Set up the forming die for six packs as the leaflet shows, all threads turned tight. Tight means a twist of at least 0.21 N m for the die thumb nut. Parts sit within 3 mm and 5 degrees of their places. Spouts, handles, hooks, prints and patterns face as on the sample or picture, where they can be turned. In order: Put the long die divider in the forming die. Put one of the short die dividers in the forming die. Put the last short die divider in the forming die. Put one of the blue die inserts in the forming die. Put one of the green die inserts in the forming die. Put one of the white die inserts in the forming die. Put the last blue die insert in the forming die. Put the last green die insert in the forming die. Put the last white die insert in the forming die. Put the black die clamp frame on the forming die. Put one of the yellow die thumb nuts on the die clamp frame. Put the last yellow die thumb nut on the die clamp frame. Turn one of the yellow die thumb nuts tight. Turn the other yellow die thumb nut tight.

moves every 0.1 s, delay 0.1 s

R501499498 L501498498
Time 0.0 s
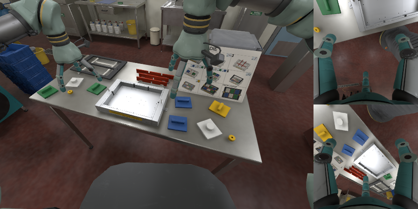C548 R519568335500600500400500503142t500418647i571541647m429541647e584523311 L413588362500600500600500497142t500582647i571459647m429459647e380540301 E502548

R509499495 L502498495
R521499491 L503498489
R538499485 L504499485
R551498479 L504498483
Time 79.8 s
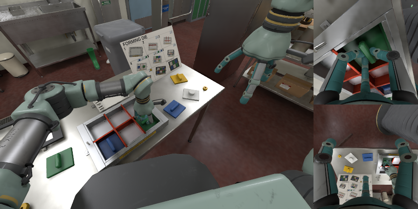C550 R562567328500600500402500480142t500418647i571541647m429541647e620531296 L481641340501600498563498422010t500519647i506493644m492493644e418573310 E488550

hold
R498509509500495500500t500503500i497498500m503498500 Lt500476486i496515494m506514493
R496520520500489500500t500512500i490494500m510494500 Lt500490496i498505498m502505498
R494533533500483500500i490494500m510494500 L499499499501500501500t500501500i501500500m499500500
R492539541500479500500t500510499i491495499m509495499 L499496499502500501500t500502500i502499500m498499500
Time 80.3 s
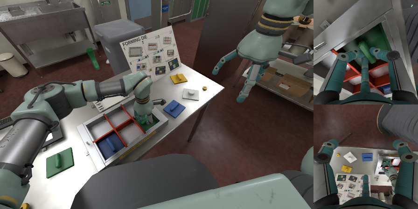C550 R561571332500600500404500472132t500426647i564537647m436537647e619532298 L481641340501600498563498422011t500519647i506492644m492492644e418574310 E488550

R491543546501477500500t500507499i491495499m509495499 L499487499t500503500i503499500m497499500
R492545547501476500500t500506500i490495500m510495500 L498477498t500503499i504498500m496498500
R492545546501476500500t500505500i489494500m511494500 L490470495500498500500t500510499i515494501m487494501
R492545545501476500500t500506500i489494500m511494500 L480469491500497500500t500512499i517493502m485493502
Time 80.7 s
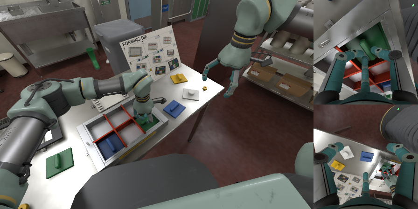C550 R558587348500600499415500447108t500435646i553531647m447531647e615537305 L481636340500600500563500422019t500524647i509490644m489491644e417571310 E488550

R491545546501476500500t500507500i490494500m510494500 L464474486500494500500t500507500i515494502m486494502
R491545546501476500500t500508500i490494500m510494500 L451479482500493500500i509497502e453489483
R491545547501476500500t500509500i490494500m510494500 L442483480500492500500e447493477
R492544547501476500500t500509500i491494500m509494500 L439484479500492500500e447495473
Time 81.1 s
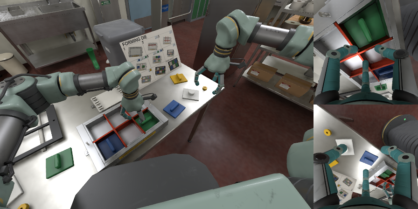C550 R556603364500600499434499425084t500444646i541524647m459524647e607543314 L468628335500600500568500427046t500532646i526484646m474484646e406565307 E488550

R492544547501476501500t500509500i496497500m504497500 L439485479500491500500i501500500m499500500e447492469
R493545546501476501500t500511500i496498500m504498500 L440485478499491500500e450490467
R492545546501476501500t500508500i499500500m501500500 L441485478499491501500e453489465
R492544544502477500500t500505499i490495498m510495498 L441485478499492501500
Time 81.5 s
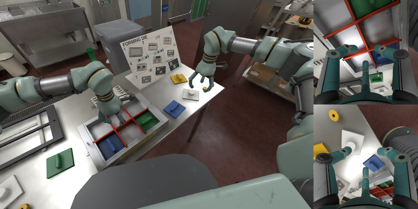C550 R554620381500600499458499409066t500456646i534520647m466520647e596550323 L448623328501600500575500434048t500532646i527484646m473484646e388563296 E488550

R493539535502482500500t500502500i499499500m501499500 L440485478500492500500
R495533524502488500500t500505500i494497499m506497499 L440484479500491500500
R498522511501494500500t500513498i488493496m512493496 L440484479500491500500
R499512504t500502501i503502501m497502501 L441485478500491500500
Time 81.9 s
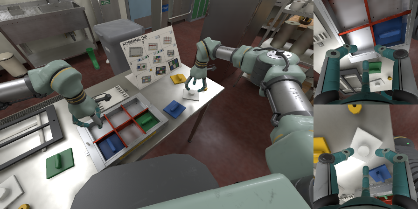C550 R552634393500600499478499403054t500461646i529517646m471517646e583559330 L427618321500600500582500442048t500532646i527484646m473484646e372559281 E488550

R500505500 L441485478500492500500
Rt500495501 L441485478500492501500
R500500498 L441485479499492501500
L443485480499491501500
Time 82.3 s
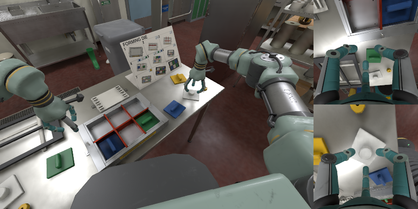C550 R552636394500600500479500402058t500463647i532519647m468519647e580561331 L407613314500600501587500451048t500532646i527484646m473484646e360555264 E488550

L452487483499492500500
L463490487500494500500
L479494492
hold
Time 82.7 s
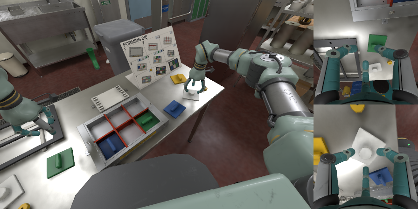C550 R552636394500600500479500402059t500462646i533519647m467519647e581561331 L390609309501600500591499459048t500532646i527484646m473484646e355552249 E488550

L499498498
hold
hold
hold
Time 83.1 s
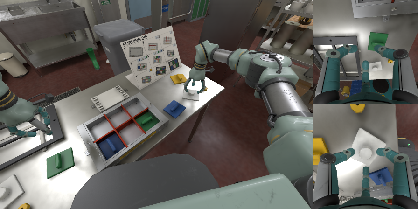C550 R552636394500600500479500402059t500462646i533519647m467519647e580561331 L389609308500600500591500459048t500532646i527484646m473484646e354552247 E488550

hold
L501499499
L502499500
hold
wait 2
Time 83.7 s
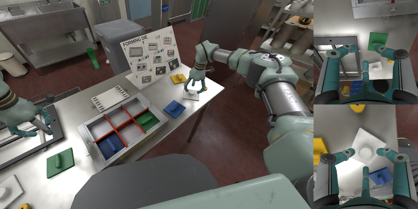C550 R552636394500600500478500402059t500462646i533519647m467519647e581561331 L389609309500600500591500459048t500532646i527484646m473484646e354552247 E488550

hold
R500508499500499500500
R500516499
R500523499
R500520499
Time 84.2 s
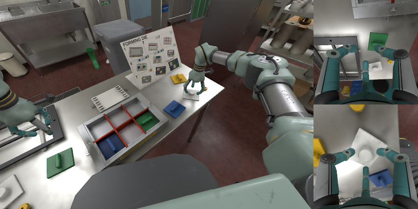C550 R552640394500600499479499402059t500462646i533519647m467519647e580563331 L389609309500600500591500459048t500532646i527484646m473484646e354552247 E488550

R500514498
hold
L501498498
hold
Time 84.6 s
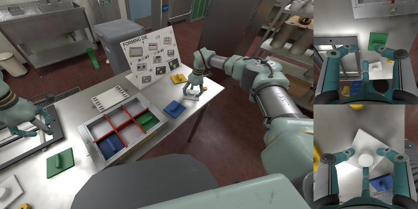C550 R551645394500600500479500402060t500462646i533519647m467519647e578566331 L389609309500600500591500459048t500532646i527484646m473484646e354552247 E488550

hold
Rt500504500i496497499m504497499
Rt500512500i489493500m511493500
hold
Rt500502499i497498499m503498499
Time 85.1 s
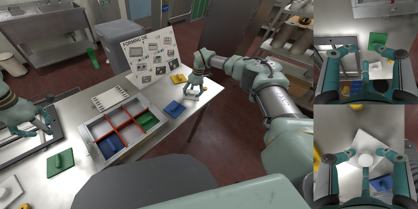C550 R551645394500600500479500402051t500467647i529517647m471517647e578567331 L389609308500600500591500459048t500532646i527484646m473484646e354552247 E488550

Rt500510497i487493495m513493495
Rt500518493i479488489m521488489
R500497499t500524490i472484484m528484484
R500491499
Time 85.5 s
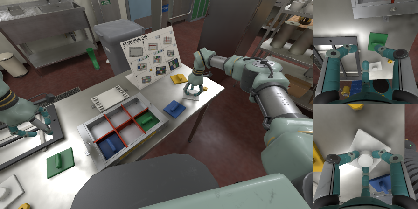C550 R552645394500600500479500402034t500474645i522513645m478513645e578567331 L389609308500600500591500459048t500532646i527484646m473484646e354552247 E488550

R500483498
R501473498t500520491i475485486m525485486
R501464498
R500456498
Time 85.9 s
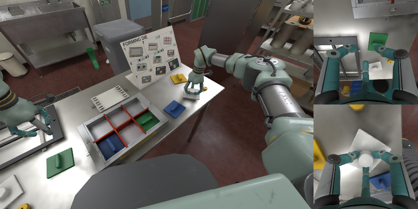C550 R552641394500600500479500402033t500475645i521512645m479512645e579564331 L389609308500600500591500459048t500532646i527484646m473484646e354552247 E488550

R500452498t500519492i476486487m524486487
R500454498i477486487m523486487
R500460498t500518492
R500473498i478487488m522487488
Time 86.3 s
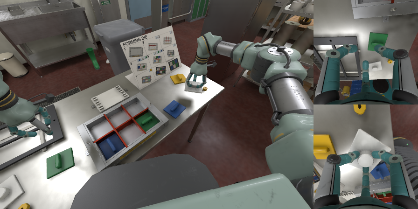C550 R551626394500600500479500402033t500475646i521512645m479512645e582555330 L389609308500600500591500459048t500532646i527484646m473484646e354552247 E488550

hold
hold
hold
R490499490500502500500
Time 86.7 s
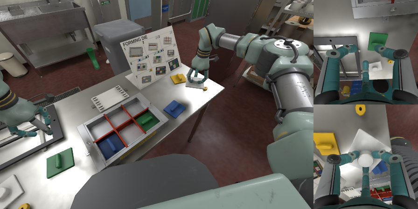C550 R551619394500600500479500402033t500475646i521512645m479512645e582551330 L389609308500600500591500459048t500532646i527484646m473484646e354552247 E488550

R478499480500504500500
R464500469501507500500
R456500462501510500500
R451500458500511500500
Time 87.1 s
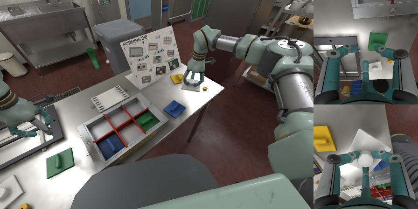C550 R543620387500600500474500403033t500475646i521512645m479512645e584551329 L389609308500600500591500459048t500532646i527484646m473484646e354552247 E488550

R450500457500511500500
R449501457499511500500
R450501457500511500500
R450501457499511500500
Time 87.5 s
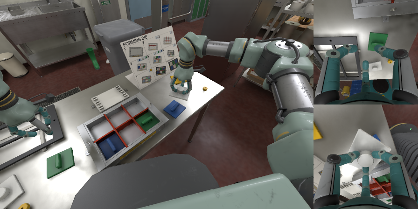C550 R526621373501600500461501408033t500475646i521512645m479512645e583552330 L389609308500600500591500459048t500532646i527484646m473484646e354552247 E488550

R450500458500511500500
R450501457500512500500
R450501458500512501500
R451501457499511501500
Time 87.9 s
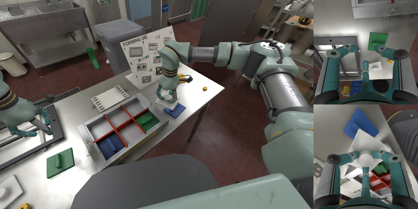C550 R508621358501600501449501414033t500475646i521512645m479512645e575554333 L389609308500600500591500459048t500532646i527484646m473484646e354552247 E488550

R451501458500511501500
R451500457500511500500
R451501457500511500500
R450501458500511500500
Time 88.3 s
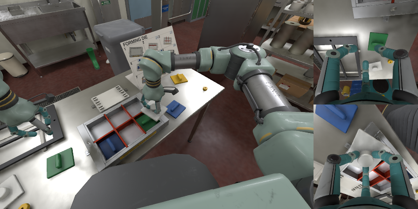C550 R491622344501600500438501421033t500475646i521512645m479512645e562557336 L389609308500600500591500459048t500532646i527484646m473484646e354552247 E488550

R451503458500511500500
R451506458500511500500
R454510460500511501500
R463515468499508501500
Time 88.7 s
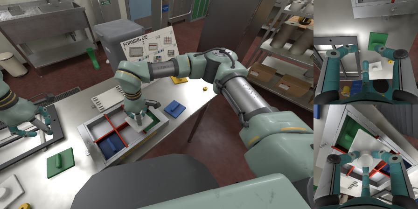C550 R473624330501600500428501430033t500475646i521512645m479512645e545560337 L390609309500600500591500459048t500532646i527484646m473484646e354552248 E488550

R475518477500506501500
R488515488
R496511495
R501505499
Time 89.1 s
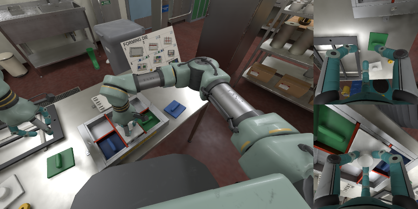C550 R464630322501600500424501435033t500475646i521512645m479512645e533566335 L390609309500600500591500459048t500532646i527484646m473484646e355552248 E488550

R502502499
hold
R501499499
hold
hold
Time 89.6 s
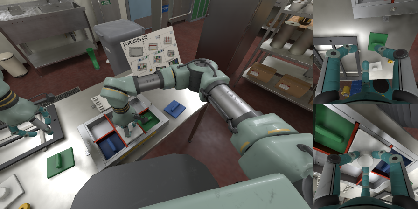C550 R464632322500600500424501435033t500475646i521512645m479512645e533568335 L390609309500600500591500459048t500532646i527484646m473484646e355552248 E488550

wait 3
R502498499
R503498500
hold
hold
R501498499i479488489m521488489
hold
